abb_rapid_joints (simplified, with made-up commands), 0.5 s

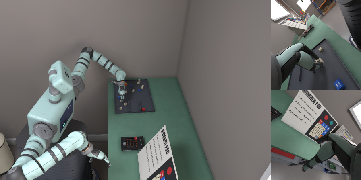R joints 78 103 -43 136 -120 89 -146, 419 -281 224, 0 0 -100, 100 0 0, 81, tips 13 -10 103, 18 89 104, 3 90 105. L joints 103 119 -122 114 -50 51 84, 356 415 41, 2 -5 -100, -47 88 -6, 5, tips 13 -25 105, 13 -49 105, 6 -37 54. Torso joints 201. Camera 723 -985 1331, -14 76 -63, 98 21 3
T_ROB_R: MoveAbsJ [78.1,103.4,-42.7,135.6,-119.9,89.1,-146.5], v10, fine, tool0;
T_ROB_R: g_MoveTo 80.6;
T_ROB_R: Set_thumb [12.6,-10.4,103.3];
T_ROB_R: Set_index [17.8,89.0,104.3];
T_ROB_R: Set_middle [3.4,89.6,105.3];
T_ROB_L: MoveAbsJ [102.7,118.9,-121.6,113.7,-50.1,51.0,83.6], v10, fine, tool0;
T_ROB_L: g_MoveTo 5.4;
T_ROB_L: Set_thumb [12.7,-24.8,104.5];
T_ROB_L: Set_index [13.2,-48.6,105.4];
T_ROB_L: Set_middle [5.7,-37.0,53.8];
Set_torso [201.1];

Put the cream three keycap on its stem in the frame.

T_ROB_R: MoveAbsJ [78.1,103.6,-42.7,135.7,-119.8,89.0,-146.4], v10, fine, tool0;
T_ROB_R: Set_thumb [12.6,-10.3,103.3];
T_ROB_L: MoveAbsJ [102.8,101.2,-116.0,121.1,-55.5,33.9,111.2], v300, fine, tool0;
T_ROB_L: g_MoveTo 0.0;
T_ROB_L: Set_thumb [13.7,-34.2,101.9];
T_ROB_L: Set_index [14.4,-39.5,102.3];
T_ROB_L: Set_middle [5.7,-37.0,53.1];
